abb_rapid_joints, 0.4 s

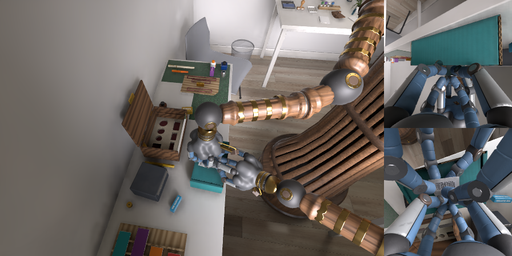R joints -55 68 77 59 -65 -88 -12, 772 106 89, 2 -1 -100, 98 18 2, 10, tips 0 -15 178, 15 0 178, -1 14 178, -15 0 178. L joints 63 74 -122 107 16 -4 4, 711 132 100, 57 -69 -45, 35 69 -63, 24, tips 0 22 179, 19 1 177, 0 -22 179, -21 0 179. Torso joints 377. Base. Camera 859 462 831, -7 -57 -82, -99 15 -2
T_ROB_R: MoveAbsJ [-55.3,67.9,77.0,59.2,-64.9,-88.1,-11.7], vmax, fine, tool0;
T_ROB_R: g_MoveTo 9.8;
T_ROB_R: Set_thumb [0.0,-14.9,178.2];
T_ROB_R: Set_index [14.9,-0.3,178.1];
T_ROB_R: Set_middle [-0.6,14.4,177.9];
T_ROB_R: Set_ring [-14.7,-0.3,178.0];
T_ROB_L: MoveAbsJ [63.2,74.1,-121.7,107.1,15.8,-4.2,3.9], vmax, fine, tool0;
T_ROB_L: g_MoveTo 24.1;
T_ROB_L: Set_thumb [0.0,22.1,179.2];
T_ROB_L: Set_index [18.5,0.8,177.2];
T_ROB_L: Set_middle [-0.4,-21.6,178.8];
T_ROB_L: Set_ring [-20.8,0.2,178.9];
Set_torso [377.4];
Set_base [0.0,0.0,0.0];

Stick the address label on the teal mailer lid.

T_ROB_R: MoveAbsJ [-54.8,67.4,77.3,58.1,-64.7,-87.3,-11.3], vmax, fine, tool0;
T_ROB_R: g_MoveTo 16.5;
T_ROB_R: Set_thumb [0.0,-18.0,180.2];
T_ROB_R: Set_index [17.0,0.6,180.1];
T_ROB_R: Set_middle [1.5,18.3,180.9];
T_ROB_R: Set_ring [-17.7,-0.2,180.0];
T_ROB_L: MoveAbsJ [63.5,74.1,-121.8,107.2,15.8,-3.9,3.9], vmax, fine, tool0;
T_ROB_L: g_MoveTo 23.4;
T_ROB_L: Set_thumb [0.0,21.5,178.9];
T_ROB_L: Set_index [26.8,-0.2,181.3];
T_ROB_L: Set_middle [-0.3,-21.6,178.6];
T_ROB_L: Set_ring [-21.4,0.2,179.2];
Set_torso [376.4];
